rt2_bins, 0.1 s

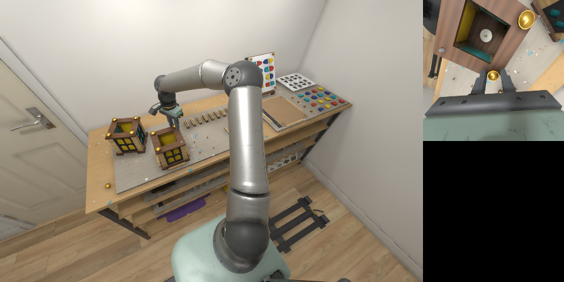R 605 31 169, 0 0 -100, 85 53 0, 30. Base. Camera 2 116 727, 58 -29 -76, -44 -90 0

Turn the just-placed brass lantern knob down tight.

0 128 128 128 128 128 171 186 128 128 128
